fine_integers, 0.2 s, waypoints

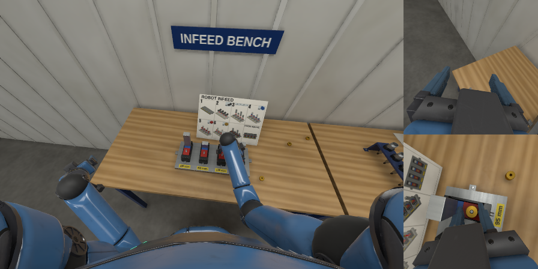R 529 -244 84, 10 -49 -87, -98 -21 0, 35. L 393 508 264, 58 55 -60, 71 -70 5, 94. Base. Camera 106 -1 851, 61 -2 -80, -3 -100 0
52863,-24394,8418,21432,-17303,5710,3502,39313,50778,26435,-23556,-10193,-12106,9400,0,0,0

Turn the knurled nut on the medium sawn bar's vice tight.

52781,-24424,8456,25161,-12977,6630,3501,39248,50735,26487,-23550,-10192,-12115,9400,-2,7,0
